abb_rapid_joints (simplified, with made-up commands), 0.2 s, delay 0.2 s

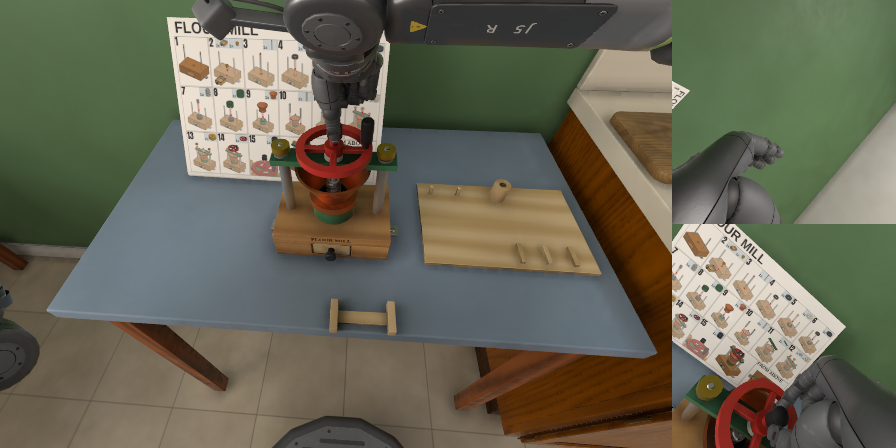R joints 124 13 -96 98 -103 84 -94, 503 32 1033, 3 -2 -100, 100 -1 3, 6, tips 15 33 124, 16 61 125, 7 45 62, -10 43 56, -22 42 51. L joints -36 50 26 133 -103 -58 -41, 309 441 1122, 0 0 100, -97 -26 0, 96, tips 15 11 123, 21 -104 125, 4 -105 125, -12 -105 122, -28 -103 103. Torso joints 213. Base. Head 4 45. Camera 132 7 1292, 62 4 -79, 6 -100 -1
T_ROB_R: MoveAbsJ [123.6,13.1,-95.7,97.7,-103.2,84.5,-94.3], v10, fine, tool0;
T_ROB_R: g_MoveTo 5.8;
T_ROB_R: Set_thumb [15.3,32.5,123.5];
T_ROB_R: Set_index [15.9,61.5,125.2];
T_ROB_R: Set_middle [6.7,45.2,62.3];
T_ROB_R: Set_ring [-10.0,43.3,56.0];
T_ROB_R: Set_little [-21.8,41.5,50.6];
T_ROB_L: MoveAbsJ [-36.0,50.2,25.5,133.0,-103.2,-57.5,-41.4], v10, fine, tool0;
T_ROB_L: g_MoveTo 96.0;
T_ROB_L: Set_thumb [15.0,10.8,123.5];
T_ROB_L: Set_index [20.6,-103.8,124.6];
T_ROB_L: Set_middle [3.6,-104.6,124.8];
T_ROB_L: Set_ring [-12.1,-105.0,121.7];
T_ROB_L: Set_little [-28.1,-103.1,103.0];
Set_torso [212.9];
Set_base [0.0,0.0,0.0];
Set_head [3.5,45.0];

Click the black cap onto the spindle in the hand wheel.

T_ROB_R: MoveAbsJ [122.8,13.0,-96.4,98.5,-104.4,84.0,-93.1], v30, fine, tool0;
T_ROB_R: g_MoveTo 0.0;
T_ROB_R: Set_thumb [18.9,62.4,110.6];
T_ROB_R: Set_index [21.5,30.4,110.1];
T_ROB_R: Set_middle [6.6,44.4,62.8];
T_ROB_R: Set_ring [-10.2,42.8,55.7];
T_ROB_R: Set_little [-21.4,41.5,50.6];
T_ROB_L: Set_thumb [15.3,10.6,123.5];
T_ROB_L: Set_index [20.9,-104.2,124.3];
T_ROB_L: Set_middle [3.6,-105.2,125.0];
T_ROB_L: Set_little [-28.0,-102.9,103.7];
Set_base [0.2,0.0,0.0];
